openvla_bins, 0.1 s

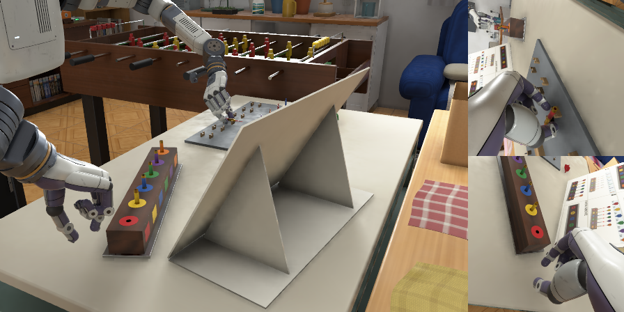R -221 106 654, 1 92 40, 67 -30 68, 10, tips 15 29 124, 15 64 125, 6 43 74, -10 40 66, -22 39 60. L -20 -114 1335, 53 85 7, 46 -35 82, 10, tips 15 -29 124, 15 -65 125, 7 -43 74, -10 -40 66, -21 -39 60. Base. Camera 448, 0 -92 -40

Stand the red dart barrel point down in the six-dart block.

128 128 128 128 128 128 25 128 128 128 128 128 128 128 128 128 128 128 128 128 128 128 128 128 128 128 128 128 7 128 128 128 128 128 128 128 128 128 128 128 128 128 128 128 128 128 128
